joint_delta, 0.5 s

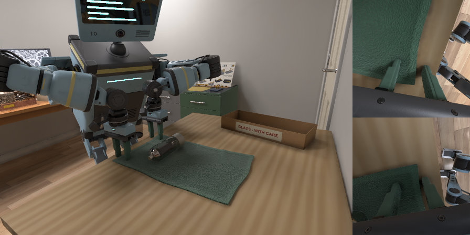R joints 139 38 -117 124 -89 69 -23, 417 -154 14, 1 0 -100, -96 -27 -1, 40. L joints 128 18 -103 124 88 -78 31, 353 34 15, 0 1 -100, -96 -26 0, 40. Torso joints 313. Base. Camera 1052 -412 355, -74 60 -30, 64 77 -4

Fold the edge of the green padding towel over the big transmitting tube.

R495491502480504502489474 L496506499486505501479474 B500500500
